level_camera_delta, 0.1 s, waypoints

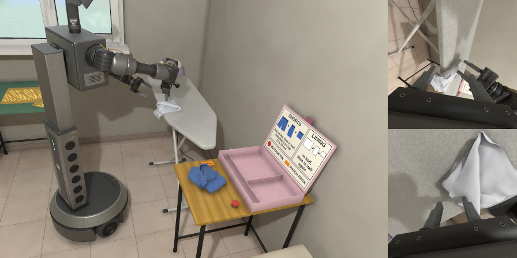R -111 917 1883, 4 97 24, -17 24 -96, 46. L -260 900 1919, 88 47 -4, 47 -88 -2, 77. Base. Camera 1049, 5 53 85, 100 -9 0

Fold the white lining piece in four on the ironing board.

R500504499500500500500 L501499499500500500500 B500500500
